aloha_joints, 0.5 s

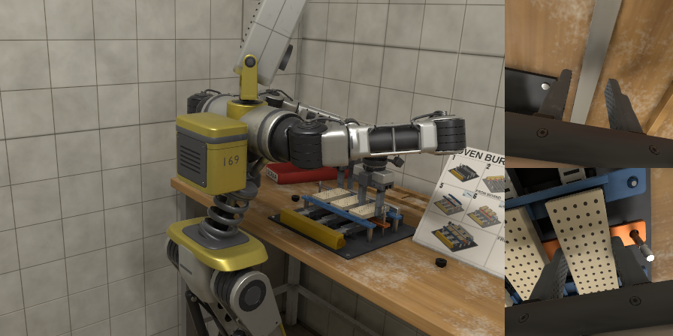R joints 99 40 -110 115 -89 75 -107, 388 -139 70, 0 0 -100, 0 -100 0, 49. L joints 89 15 -108 56 -80 75 -50, 566 114 27, 0 0 -100, 100 -1 0, 39. Torso joints 424. Base. Camera -728 -1010 602, 59 75 -29, 79 -61 3
[1.552, 0.257, -1.881, 0.984, -1.404, 1.301, -0.871, 0.36, 1.734, 0.699, -1.912, 1.999, -1.555, 1.306, -1.861, 0.45, 0.424, 0.000, 0.000, 0.000]

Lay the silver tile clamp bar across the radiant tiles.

[1.514, 0.244, -1.889, 0.955, -1.418, 1.268, -0.882, 0.36, 1.733, 0.699, -1.912, 1.999, -1.556, 1.305, -1.861, 0.36, 0.424, 0.000, 0.000, 0.000]
